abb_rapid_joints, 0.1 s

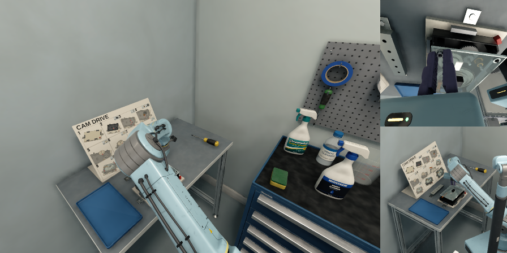R joints -29 57 -48 80 24 75 173, 665 37 72, 0 1 -100, -64 -77 -1, 10. Torso joints 523. Base. Camera 23 151 682, 79 -31 -53, -37 -93 0
MoveAbsJ [-29.0,56.7,-48.2,79.7,23.7,74.7,172.7], vmax, fine, tool0;
g_MoveTo 9.5;
Set_torso [522.6];
Set_base [0.0,0.0,0.0];

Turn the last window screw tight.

MoveAbsJ [-34.5,63.9,-63.0,79.7,33.0,84.9,174.0], vmax, fine, tool0;
g_MoveTo 0.0;
Set_base [-0.2,-0.1,0.0];
